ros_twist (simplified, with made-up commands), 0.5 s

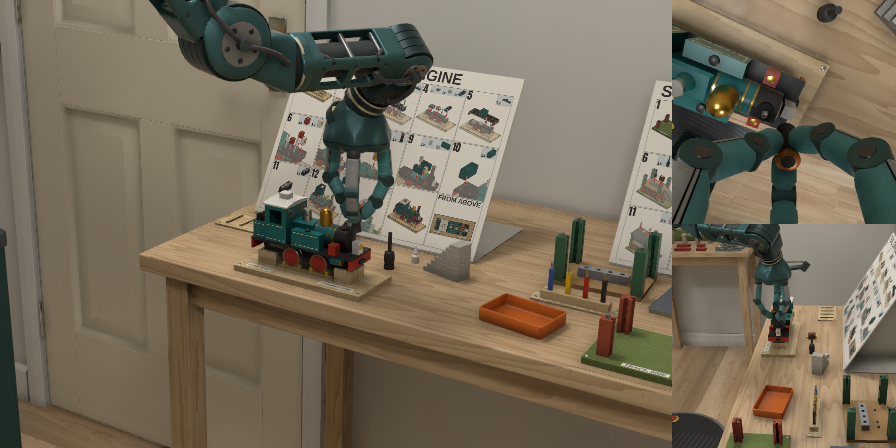R 521 -48 921, -1 0 -100, 9 -100 0, 8, tips 0 -10 152, 11 7 152, -12 7 152. Base. Camera -600 -1058 1433, 69 64 -33, 69 -73 2

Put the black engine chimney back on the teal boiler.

twist: {linear: {x: 0.004, y: 0.035, z: 0.013}, angular: {x: 0.01, y: 0.01, z: 1.13}}
gripper: {position: 0.000}
thumb: {thumb_x: 0.000, thumb_y: -0.007, thumb_z: 0.003}
index: {index_x: 0.004, index_y: 0.004, index_z: 0.003}
middle: {middle_x: -0.003, middle_y: 0.003, middle_z: 0.003}
cmd_vel: {linear: {x: 0.000, y: 0.000}, angular: {z: 0.000}}
